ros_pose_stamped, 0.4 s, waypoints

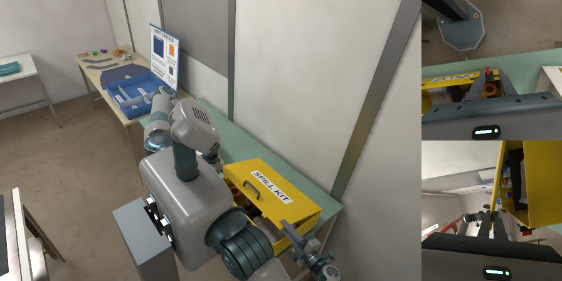R 430 -92 1081, 15 99 -5, -31 0 -95, 9. L 344 318 1035, 0 0 -100, 1 100 0, 40. Base. Camera -180 -486 2094, 43 65 -63, 82 -57 -4
right_pose: {position: {x: 0.4302, y: -0.0916, z: 1.0808}, orientation: {x: -0.704, y: 0.167, z: 0.054, w: 0.688}}
right_gripper: {position: 0.0093}
left_pose: {position: {x: 0.3436, y: 0.3180, z: 1.0354}, orientation: {x: 0.003, y: 1.000, z: -0.001, w: 0.001}}
left_gripper: {position: 0.0399}
base: {forward: 0.0000, left: 0.0000, turn_left: 0.000}

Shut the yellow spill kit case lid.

right_pose: {position: {x: 0.4181, y: -0.0913, z: 1.0334}, orientation: {x: -0.706, y: 0.108, z: -0.007, w: 0.700}}
right_gripper: {position: 0.0096}
left_pose: {position: {x: 0.3436, y: 0.3181, z: 1.0354}, orientation: {x: 0.003, y: 1.000, z: -0.001, w: 0.001}}
base: {forward: 0.0000, left: 0.0001, turn_left: 0.000}
